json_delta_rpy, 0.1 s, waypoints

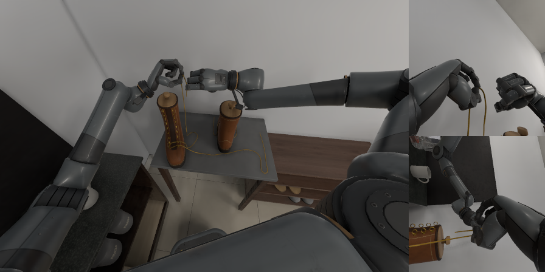R 586 -95 366, 66 65 -38, -42 74 53, 4, tips 17 32 107, 25 61 109, 6 43 75, -13 40 67. L 630 -81 396, -7 -98 -18, -52 19 -83, 0, tips 17 -40 108, 24 -50 109, 6 -45 65, -13 -42 58. Base. Camera 125 -21 632, 62 -17 -76, -27 -96 0

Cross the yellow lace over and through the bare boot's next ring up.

{"right": {"position": {"x": -0.4, "y": -0.2, "z": -0.1}, "rotation": {"roll": 0.5, "pitch": -0.4, "yaw": -0.3}, "grip": 0.05, "thumb": {"thumb_x": 0.1, "thumb_y": 0.1, "thumb_z": 0.1}, "index": {"index_x": 0.1, "index_y": -0.3, "index_z": -0.2}, "middle": {"middle_x": 0.0, "middle_y": 0.5, "middle_z": -0.3}, "ring": {"ring_x": -0.2, "ring_y": 0.1, "ring_z": -0.5}}, "left": {"position": {"x": 0.5, "y": 1.0, "z": -0.7}, "rotation": {"roll": 0.0, "pitch": 0.0, "yaw": -0.1}, "thumb": {"thumb_x": 1.2, "thumb_y": -3.9, "thumb_z": -2.0}, "index": {"index_x": 0.1, "index_y": 4.2, "index_z": -2.8}, "middle": {"middle_x": 0.0, "middle_y": 0.0, "middle_z": -0.1}, "ring": {"ring_x": 0.2, "ring_y": 0.8, "ring_z": 0.5}}, "base": {"forward": 0.2, "left": 0.0, "turn_left": 0.0}}
